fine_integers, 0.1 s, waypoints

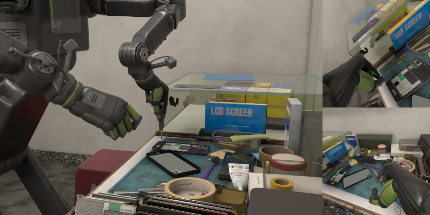R 370 -243 136, 0 65 -76, 100 0 0, 16, tips 17 25 107, 17 69 108, 6 44 74, -10 40 66, -21 39 59. L 367 66 96, 7 2 -100, -14 -99 -3, 2, tips 17 -34 124, 16 -56 126, 6 -45 62, -10 -44 56, -20 -38 54. Base. Camera 690 -953 349, -29 93 -21, 95 30 -1
36986,-24316,13555,-18162,-18151,-6669,1595,1716,2525,10653,1722,6865,10757,638,4376,7396,-960,4004,6613,-2114,3906,5941,36657,6649,9560,-31090,2235,-1041,159,1720,-3394,12403,1615,-5575,12567,648,-4532,6202,-1005,-4367,5551,-2040,-3830,5434,0,0,0

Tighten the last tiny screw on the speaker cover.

37008,-24342,13564,-18203,-18091,-6590,1696,1739,2467,10657,1738,6921,10772,639,4461,7265,-964,4008,6613,-2138,3951,5901,36595,6444,9675,-29803,-8218,-966,0,1808,-5211,11799,2008,-3648,11752,645,-4529,6193,-1020,-4378,5519,-1987,-3887,5358,16,-23,-2
